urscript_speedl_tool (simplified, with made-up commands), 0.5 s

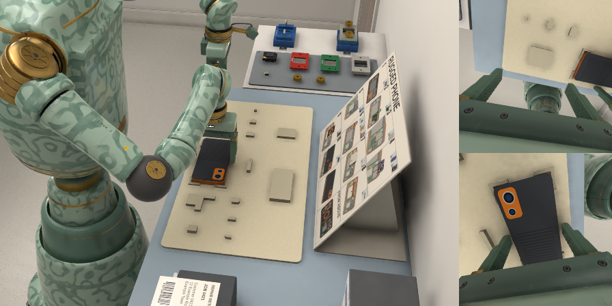R -41 894 1120, 0 100 0, -99 0 16, 87. L -27 797 1320, 0 100 0, -15 0 -99, 110. Base. Camera 924, 0 62 78, 100 0 0

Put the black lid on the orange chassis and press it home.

right: speedl(in_tool([0.000, -0.001, -0.010, 0.00, 0.00, 0.00]), a=5)
right: rq_move(150)
left: speedl(in_tool([0.000, 0.000, 0.000, 0.00, 0.00, 0.00]), a=5)
left: rq_move(1)
set_base([0.000, 0.000, 0.000])
